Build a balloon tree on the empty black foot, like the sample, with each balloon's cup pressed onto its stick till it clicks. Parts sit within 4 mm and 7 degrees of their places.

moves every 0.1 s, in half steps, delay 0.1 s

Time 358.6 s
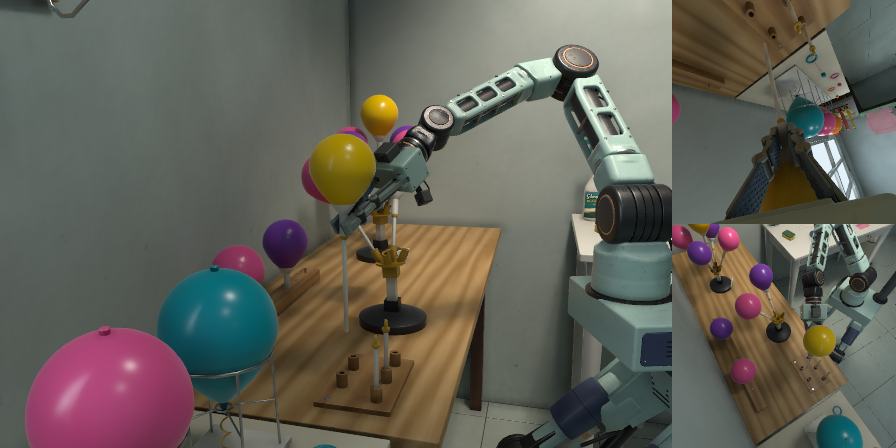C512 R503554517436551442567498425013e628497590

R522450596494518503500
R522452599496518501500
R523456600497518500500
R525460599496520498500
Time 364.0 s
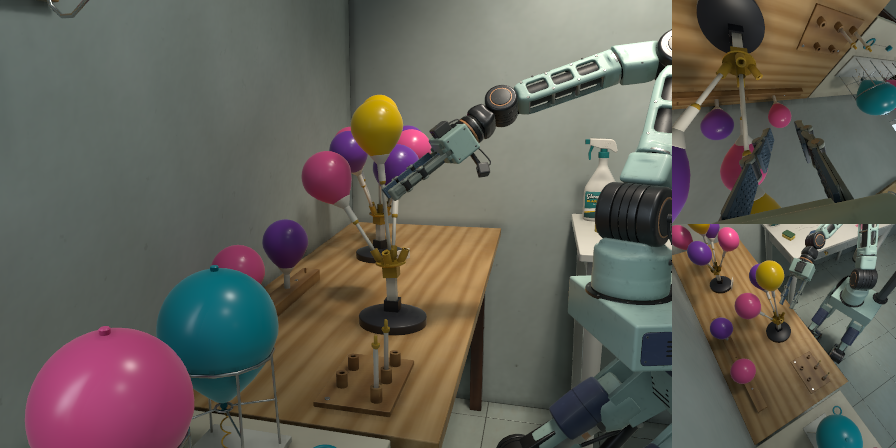C512 R525557566421558482517492402039e661488572

R428574474503506497500
R423574478504506496500
R423568483503506494500
R420568486503508494500
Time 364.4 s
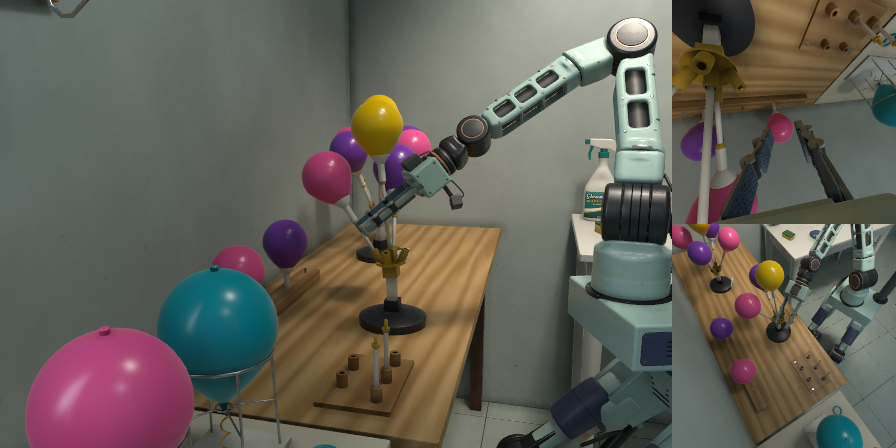C512 R509573560422561485514493401039e635485575

R416566490503510497500
R415564493504510499500
R412564496504510499500
R411564497504512502500e382530486
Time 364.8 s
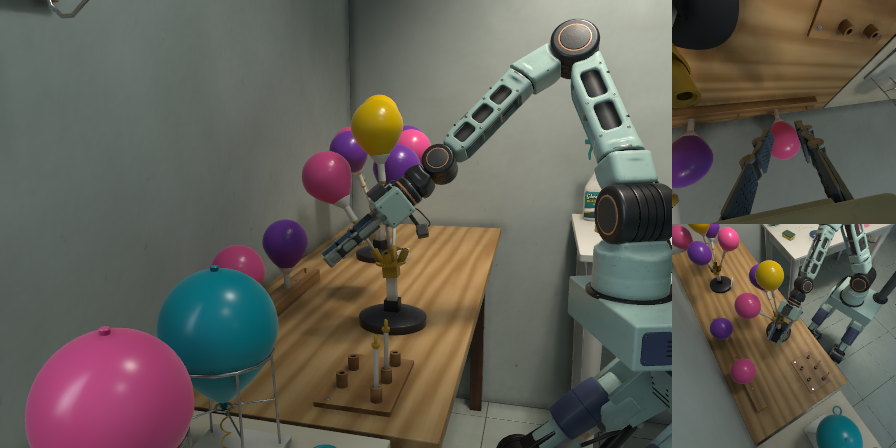C512 R491588558423563491507495400039e607487574

R411562500504512504500e389542490
R412560504505514506500e395550495
R412558504505514509500e402560497
R413556506504514513500e411568500
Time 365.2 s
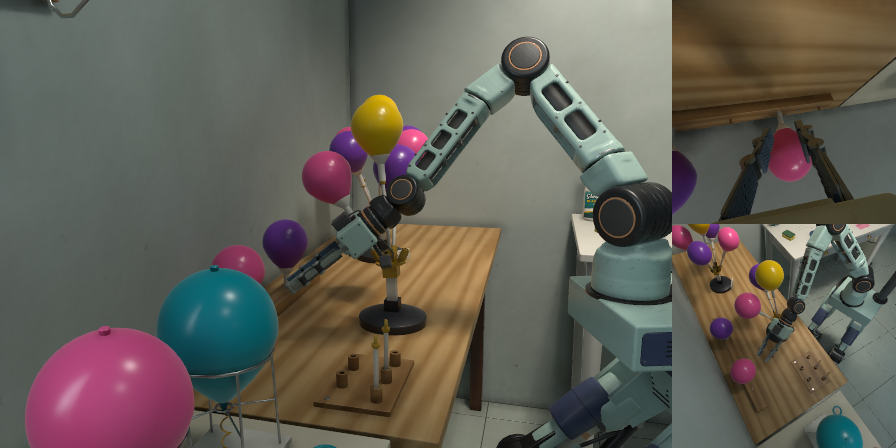C512 R474599558420560498500497400039e590495574

R426548508504512513500e426566502
R439538507504510510500
R462524505502508509500
R483510502
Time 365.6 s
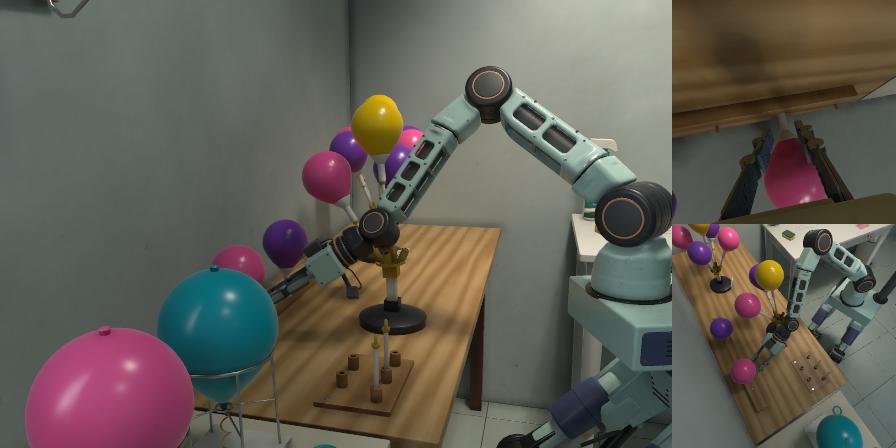C512 R457610559416553507491499400039e573510574

hold
hold
R479516503
R459528505
